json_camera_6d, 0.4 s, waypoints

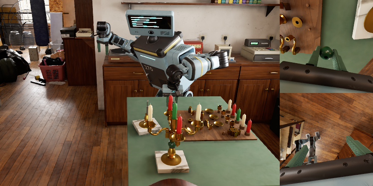R -302 -336 2052, -1 93 38, -63 -30 72, 110. L 181 65 1435, 0 83 56, -100 -3 5, 34. Base. Camera 702, 1 -93 -38
{"right": {"position": [-0.302, -0.336, 2.052], "rotation": [-0.779, 0.228, -0.584, -0.627, -0.302, 0.718], "gripper": 0.110}, "left": {"position": [0.181, 0.065, 1.435], "rotation": [-0.058, 0.561, -0.826, -0.998, -0.031, 0.050], "gripper": 0.034}, "base": [0.000, 0.000, 0.000]}

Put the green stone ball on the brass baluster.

{"right": {"position": [-0.302, -0.336, 2.053], "rotation": [-0.779, 0.228, -0.584, -0.626, -0.302, 0.719], "gripper": 0.110}, "left": {"position": [0.083, 0.008, 1.336], "rotation": [0.307, 0.541, -0.783, -0.949, 0.107, -0.297], "gripper": 0.000}, "base": [0.000, 0.000, 0.000]}
